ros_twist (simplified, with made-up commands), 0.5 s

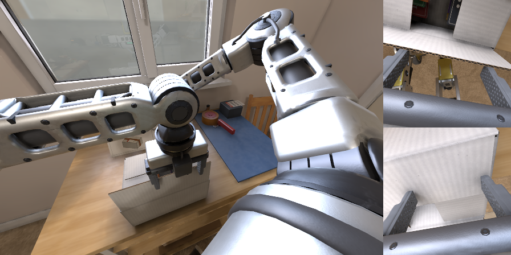R 369 -239 139, -35 14 -93, -37 -93 0, 90. L 255 -152 215, 5 -2 -100, -37 -93 0, 100. Base. Head -42 38. Camera 104 -57 505, 59 -53 -62, -67 -74 0

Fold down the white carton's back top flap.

right_twist: {linear: {x: 0.000, y: -0.001, z: 0.000}, angular: {x: 0.00, y: 0.00, z: 0.00}}
right_gripper: {position: 0.090}
left_twist: {linear: {x: 0.088, y: -0.036, z: -0.037}, angular: {x: -0.15, y: -0.36, z: 0.00}}
left_gripper: {position: 0.100}
cmd_vel: {linear: {x: 0.000, y: 0.000}, angular: {z: 0.000}}
head: {pan: 0.00, tilt: 0.00}
